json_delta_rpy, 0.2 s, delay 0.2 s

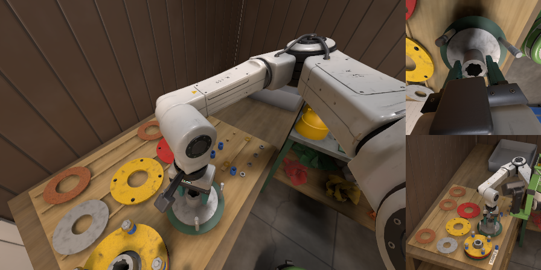R 623 3 906, 0 0 -100, -94 -33 0, 55. Base. Camera 493 130 1302, 44 -56 -70, -79 -62 0

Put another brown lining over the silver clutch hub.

{"arm": {"position": {"x": 25.7, "y": -24.0, "z": 20.8}, "rotation": {"roll": -0.1, "pitch": -0.1, "yaw": -1.8}, "grip": 0.49}}
